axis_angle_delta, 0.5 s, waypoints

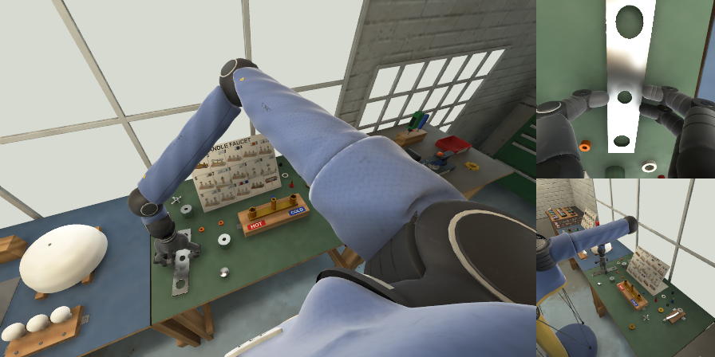R 613 38 10, 1 2 -100, 38 93 3, 46, tips 0 -36 161, 15 32 160, -15 32 160. Base. Camera 125 -50 830, 58 -40 -71, -57 -82 0

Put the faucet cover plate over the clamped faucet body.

position: -0.1 0.0 0.3; gripper: 3.2; thumb: 0.0 0.9 -0.4; index: 0.0 -0.7 -0.2; middle: 0.0 -0.9 -0.3
